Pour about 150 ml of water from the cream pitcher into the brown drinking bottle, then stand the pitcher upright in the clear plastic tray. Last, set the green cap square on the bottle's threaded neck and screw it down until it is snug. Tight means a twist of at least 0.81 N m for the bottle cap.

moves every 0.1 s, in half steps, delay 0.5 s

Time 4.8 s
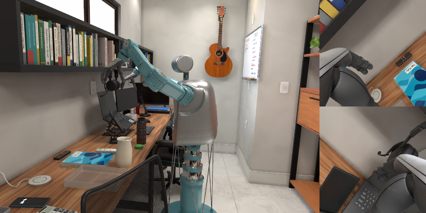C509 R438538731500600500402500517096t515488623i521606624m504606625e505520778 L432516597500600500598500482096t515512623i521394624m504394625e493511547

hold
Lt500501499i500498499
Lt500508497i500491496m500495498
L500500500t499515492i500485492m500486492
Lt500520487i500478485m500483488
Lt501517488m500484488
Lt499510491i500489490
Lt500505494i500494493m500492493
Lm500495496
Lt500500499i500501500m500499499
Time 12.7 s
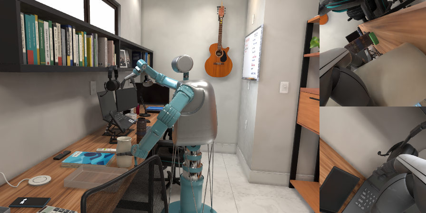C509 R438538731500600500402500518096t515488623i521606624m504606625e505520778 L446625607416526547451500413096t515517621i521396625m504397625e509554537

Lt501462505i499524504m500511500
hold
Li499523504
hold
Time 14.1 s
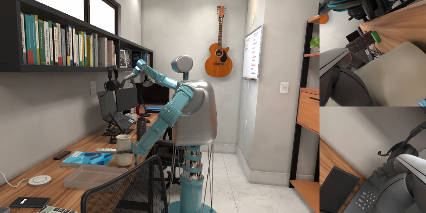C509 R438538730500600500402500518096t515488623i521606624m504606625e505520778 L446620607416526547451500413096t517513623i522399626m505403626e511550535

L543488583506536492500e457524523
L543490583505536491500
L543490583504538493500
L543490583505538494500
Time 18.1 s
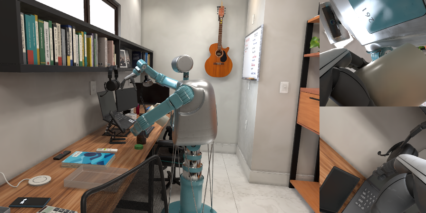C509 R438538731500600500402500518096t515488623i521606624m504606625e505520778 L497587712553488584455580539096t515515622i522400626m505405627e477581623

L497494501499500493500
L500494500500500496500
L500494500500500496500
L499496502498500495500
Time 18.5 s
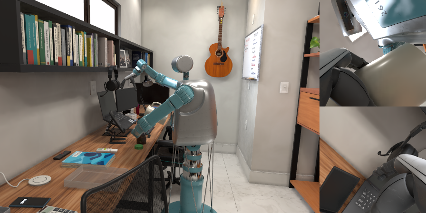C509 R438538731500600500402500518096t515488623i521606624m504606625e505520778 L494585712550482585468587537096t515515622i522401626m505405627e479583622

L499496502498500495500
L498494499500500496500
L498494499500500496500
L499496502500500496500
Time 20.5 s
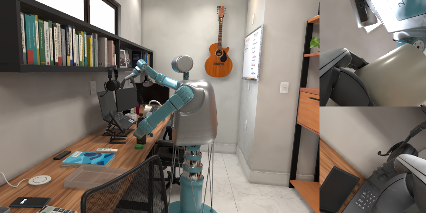C509 R438538731500600500402500518096t515488623i521606624m504606625e505520778 L492581712546476585485593534096t515515622i521401626m504405627e481586621

L500494500500500496500
L500494500
L500496500499500497500
hold
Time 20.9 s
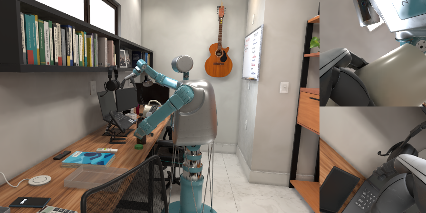C509 R438538731500600500402500518096t515488623i521606624m504606625e505520778 L492581712545475586488593534096t515515622i521401626m504405627e481586620

hold
hold
hold
hold
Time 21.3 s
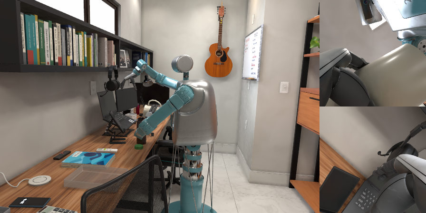C509 R438538731500600500402500518096t515488623i521606624m504606625e505520778 L492580712545474586490594533096t515515622i521401626m504405627e481587620

hold
Lt500462505i499520503m500507499
hold
hold
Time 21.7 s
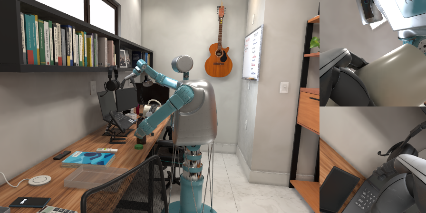C509 R438538731500600500402500518096t515488623i521606624m504606625e505520778 L492580712545475586490594533096t515515622i521401626m504405627e481587619

hold
hold
L502502501502500505500
L504506500504500511500
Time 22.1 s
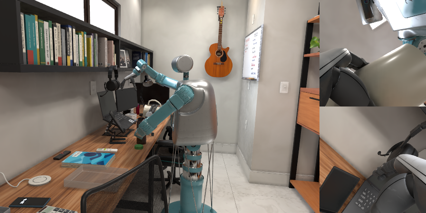C509 R438538731500600500402500518096t515488623i521606624m504606625e505520778 L492580712545474586490594533096t515515622i521401626m504405626e481587619

L507510499503500517500
L510514498503500524500e487484509
L513516497504500531500
L514518498505500534500t503462505
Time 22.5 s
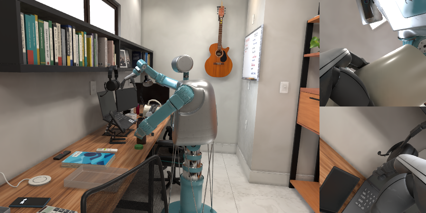C509 R438538731500600500402500518096t515488623i521606624m504606625e505520778 L492580712545474586490594533096t514515622i522401626m504405626e481587619

L520518497507500535500
L522518496507500535500
L520518497506500537500
L515520496504500536500
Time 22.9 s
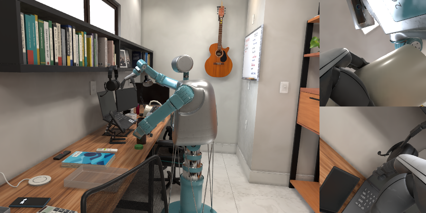C509 R438538731500600500402500518096t515488623i521606624m504606625e505520778 L493583712547478585479591535096t514514622i522401626m504405626e480585621

L513520497505500534500
L513522497505500534500
L513524497506500537500
L513524497506500537500
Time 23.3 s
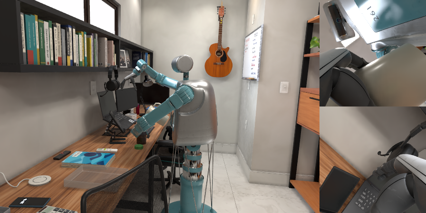C509 R438538731500600500402500518096t515488623i521606624m504606625e505520778 L497587711552487585456581540096t515515622i522401626m505405626e477582622

L510522498505502534500
L510522498505502534500e484474496
L510520498506500537500t499462505i498519503e481472493
L508520497506500537500e483474489
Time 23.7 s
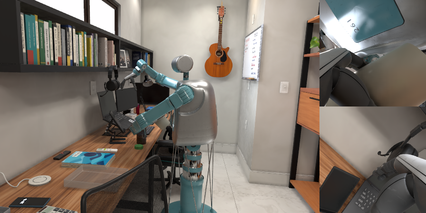C509 R438538731500600500402500518096t515488623i521606624m504606625e505520778 L500592711554497584436564542096t516515622i522401626m505405626e475578622

L503518499505500534500
L498514499505500534500
L498512499506500532500
L498510499504500527500
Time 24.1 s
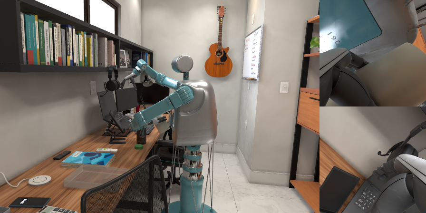C509 R438538731500600500402500518096t515488623i521606624m504606625e505520778 L503598711553508584422543545096t516515622i522401626m505405626e472574621

L500508500503500521500
L500504500502500514500t498464504i499521503m500510500
L501502498501500507500
hold
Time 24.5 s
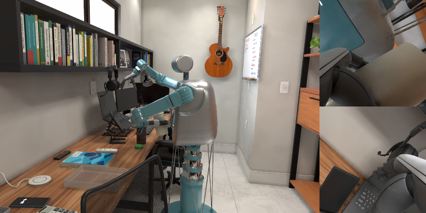C509 R438538731500600500402500518096t515488623i521606624m504606625e505520778 L504603710550517585414519547096t516513623i521400626m505404626e468569619

hold
hold
hold
hold
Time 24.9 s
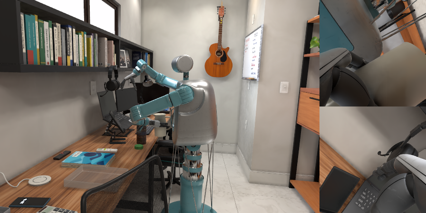C509 R438538731500600500402500518096t515488623i521606624m504606625e505520778 L503605710546523586412504547096t516513623i521400626m505403626e466565617

L494498486500496500500t497466504m500512500
L486498470500490500500
L476498450500482500500
L470498435500478500500
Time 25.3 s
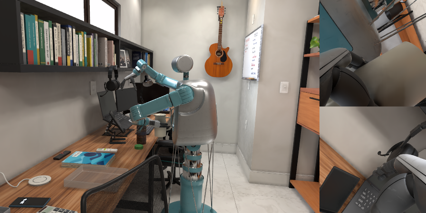C509 R438538731500600500402500518096t515488623i521606624m504606625e505520778 L503606710546523586412502547095t516512623i522401626m505403626e466565617

L465500419500472500500
L459500408502468501500e513486377
L456500401502466501500
L455498403500466500500
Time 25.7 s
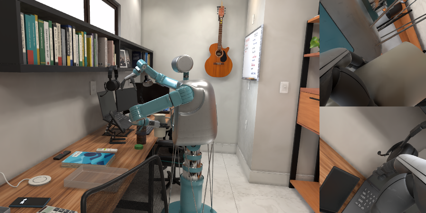C509 R438538731500600500402500518096t515488623i521606624m504606625e505520778 L502606707543524587410502544095t516512623i522401626m505403626e466565613

L457500404500466500500
L457500404500466500500
L457500404500466500500
L455500403500466500500
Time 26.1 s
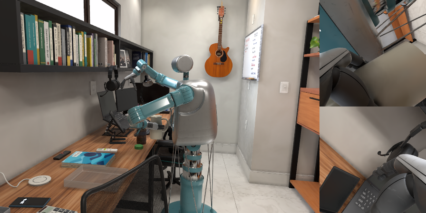C509 R438538731500600500402500518096t515488623i521606624m504606625e505520778 L494606691524523594403502524095t516512623i522400626m505403626e466563589

L457500404500466500500
L456500406502466501500
L456500406502466501500
L456500406499464502500e557468453
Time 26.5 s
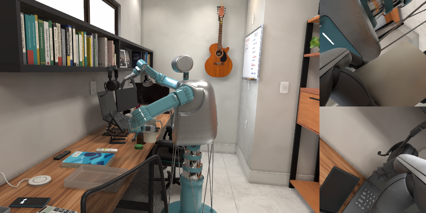C509 R438538731500600500402500518096t515488623i521606624m504606625e505520778 L483606671499524597400502498095t516512623i522400626m505403626e476560564

L456500406499464502500
L455500408500466500500
L455500408500466500500
L453500407502464501500
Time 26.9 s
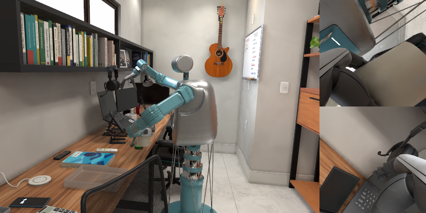C509 R438538731500600500402500518096t515488623i521606624m504606625e505520778 L472606650474523594404501473095t516512623i522400626m505403626e491556547

L453500407502464501500
L455500408499464502500
L455500408499464502500
L455500408500464500500
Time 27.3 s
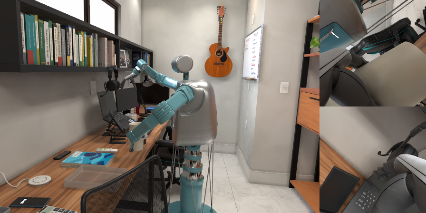C509 R438538731500600500402500518096t515488623i521606624m504606625e505520778 L461607630451523584414501449095t516512623i522400626m505402626e503549538

L454500409500466500500
L452498409499466502500
L452500409499464502500
L452500409499464502500
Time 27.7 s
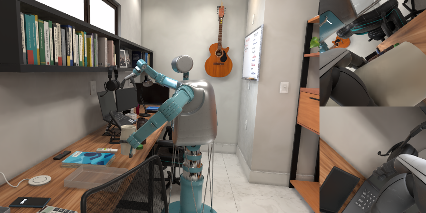C509 R438538731500600500402500518096t515488623i521606624m504606625e505520778 L450607609430523568430500428095t516512623i522400626m505402626e511545534

L454500409500464500500t498467504i499521503m499512500
L454498409500464500500
L451498410499464502500
L451502410499464502500
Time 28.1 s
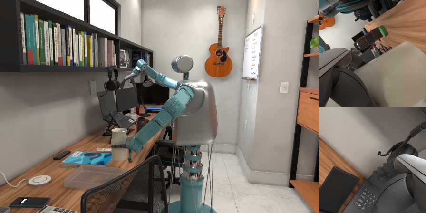C509 R438538731500600500402500518096t515488623i521606624m504606625e505520778 L440607589415523548451500413095t516512623i522400626m505402626e515542533

L455514417502466501500
L461526426500470500500
L474544453500480500500
L488558478e465540520
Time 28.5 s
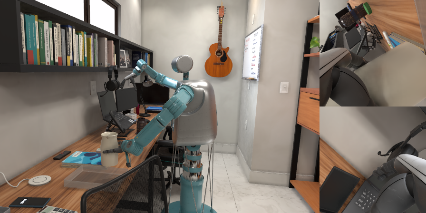C509 R438538731500600500402500518096t515488623i521606624m504606625e505520778 L429608568406522524475500403095t516512623i522400626m505402626e515542533

L497554496
L497536501499498502500
L502528501
L502518501
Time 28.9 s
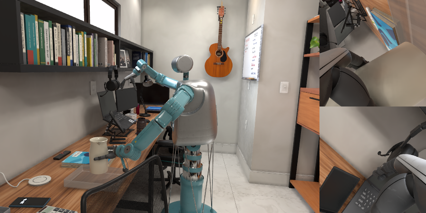C509 R438538730500600500402500518096t515488623i521606624m504606625e505520778 L419611549402522501499500400095t516512623i522400626m505402626e512546534

L502508501
hold
hold
L502504501t499476504i499516503m499509500
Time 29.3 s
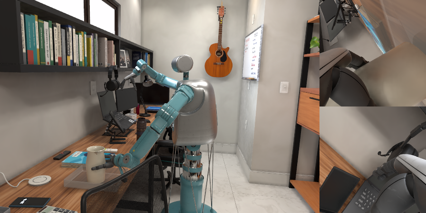C509 R438538730500600500402500518096t515488623i521606624m504606625e505520778 L417622546402521497503500400095t515512623i522400626m505402626e506554538

Lt500492502i500505501m500503500
Lt501500500i501500500m500499500
Lt501501500i501500500m501499500
Lt501501500i501499500m501498500
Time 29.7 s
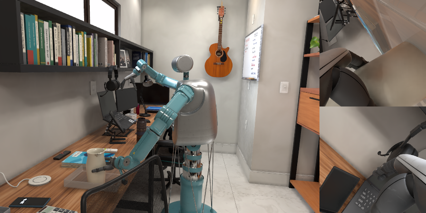C509 R438538731500600500402500518096t515488623i521606624m504606625e505520778 L417624546402521497504500400095t515512623i522400626m505402626e505556539

Lt501501500i500499500m500498500
Lt501502499i500495498m500493499
Lt501506496i499491494m499487495
Lt501507495i499489493m500488495
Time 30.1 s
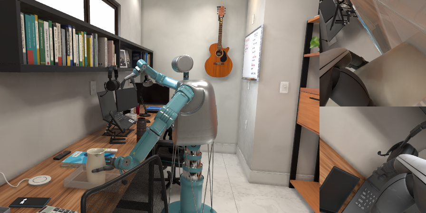C509 R438538731500600500402500518096t515488623i521606624m504606625e505520778 L417624546402521497504500400096t514513622i521399626m504402626e505556539

Lt501506495i499489493
Lt500504496i500495497m500496498
Lt500504497i500500501
Lt500504498
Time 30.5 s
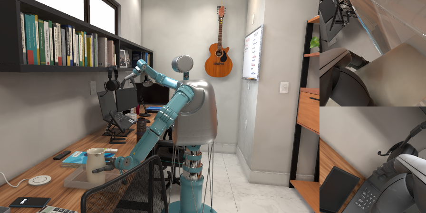C509 R438538731500600500402500518096t515488623i521606624m504606625e505520778 L417624546402521497503500400096t515517621i522396625m505398626e505556539

hold
Lt501496502
Lt500493504
Lt499492505
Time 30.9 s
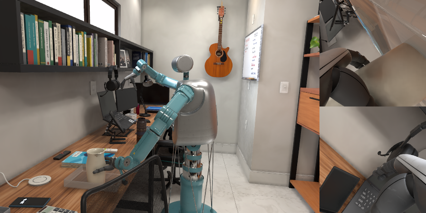C509 R438538731500600500402500518096t515488623i521606624m504606625e505520778 L417624546402521497503500400096t515526615i521384618m505386621e506556539

Lt500495503
Lt503498501
Lt501499500
L502500501
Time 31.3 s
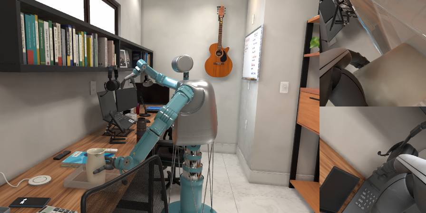C509 R438538731500600500402500518096t515488623i521606624m504606625e505520778 L417624546402521497503500400096t515529614i521386620m505385621e505556539

R503504504497500501500 L515496501t498500500
R506510505493498501500 L533492501t499501499i500499499m500499499
R512514511488498501500 L557486502
R514518516485496499500 L573482506
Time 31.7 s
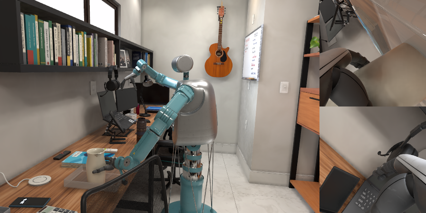C509 R438538731500600500402500518096t515488623i521606624m504606625e505520778 L417624546402521497503500400096t516521618i521386620m505385621e505556539

R519526521482496500500 L584478520498502495500
R522530522478496500500 L582476542499504488500t500498501i500502501m500502501
R523534525475494501500 L560476573497506480500m500501500
R524536528472494502500 L533478595496508473500t500492503i500506502m500503501
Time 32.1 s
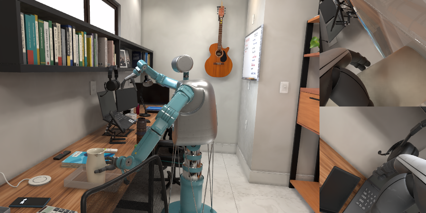C509 R439539731500600498401500517096t515488623i521606624m504606625e506521779 L421624546402521497504500400096t515521618i521386620m505385621e508554537

R524538528472494502500 L518478606497508470500t500497502i500502502m500503502
R525536526473494500500 L515480608497508470500t500495502i500503501m500502501
R525536526475494501500 L515480608496508469500t500504499i500498500m500500501
R523536525475494501500 L515480604495508470500t500499502i500504503m500504503
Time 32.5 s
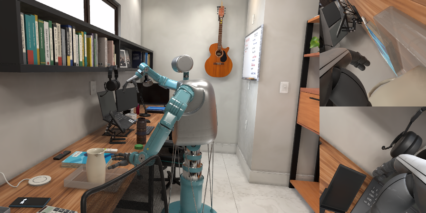C509 R443544734500599485401502514096t515488623i521606624m504606625e513527786 L437619551403525497503499400096t515521618i521386619m505385620e518542532

R519530521479496501500 L513484585497508476500i500502502
R515522514484496501500 L510488565498506481500t500495503i500505503m500505503
R512520511487496500500 L507492557499504484500t500491503i500506503m500503501
R513522513485498499500e517504502 L510492561499506484500t500487504i500509503m500504501e490526502
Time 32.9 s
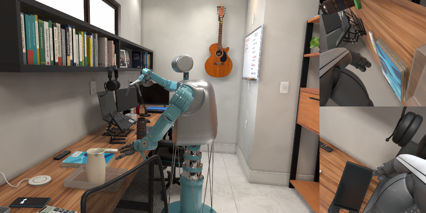C509 R448551739500594465400503509096t515488623i521606624m504606625e527535794 L443616572410545500498496400096t515516620i521389621m505388622e523533531

R516532517480496499500e543504508 L513488581497506479500t500498501i500501501m500501500
R522542518477496502500 L513482598496506473500t500494502i500503501m500503501
R523552516474496503500 L512480605495506470500t500502499i500499500m500503500
R521562511472494502500 L516484607496508469500t500499500i500501500
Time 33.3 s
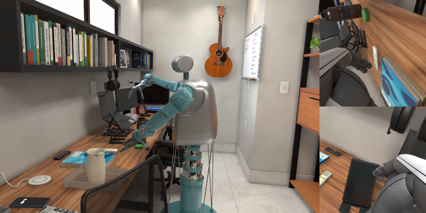C509 R452557743500587451400503505096t515488623i521606624m504606625e538538797 L446613591420560503492494401096t515516622i521392623m505392624e523533531

R518570505473494500500 L515482608496508469500t500499500m499500500e402528542
R518574500475494501500 L514484610496506469500t500490502i500505501m500503500
R516576495477496502500 L515490608496506469500t500497500i500503500m500505500
R514578489479496501500 L515498608496508469500t500494501i500506501m500504500
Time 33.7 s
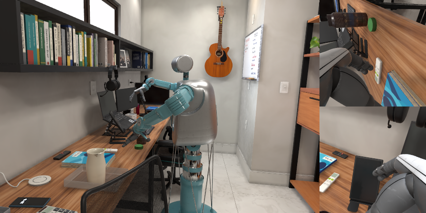C509 R456564746502580440400504502096t515488623i521606624m504606625e546539799 L449610607430572504487493401096t515508624i521397625m505394625e517538532

R512580481482496500500 L513508607497508471500t500505499i500500499
R508578479484496501500 L513518607497506471500t500501500i500501500m500502500
R508572479487496500500 L514526606497506471500t500490502i500508501m500506500
R508568479488498501500 L513534603497506474500t500501499i500499500m500502500e441524603
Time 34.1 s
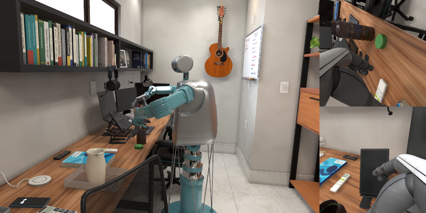C509 R460578746504567426400503497096t515488623i521606624m504606625e553542799 L453607630449586504480493402092t515505625i521399626m504397625e496545541

R505558480490498502500 L512542600497506476500t500496500i500504500m500503500
R504548484491498500500 L512548596497506476500t500508498i500495499m500498500
R503536490494498499500 L512548587497506479500t500502500i500500499m499500500
R504526493496500500500e500526491 L509542574500504482500t500504499i500496499m500498500
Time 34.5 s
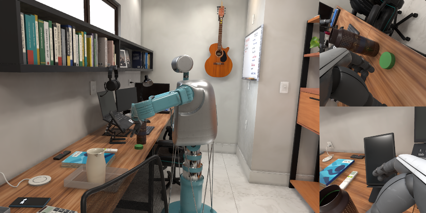C509 R463594743506556417400501494096t515488623i521606624m504606625e552549798 L457609653469595503474495404086t515503626i521403626m504401625e476551560

R503514495e503518495 L507532557500504487500
L504522540500502491500
L503512521
hold
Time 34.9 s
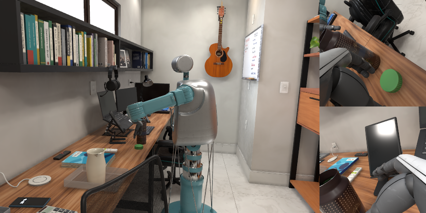C509 R464606739507549413400500492096t515488623i521606624m504606625e549557796 L461618675489599501469497405079t515500626i521407626m504405625e466557583

L501500498500500500500
hold
hold
R502506487 L498508499
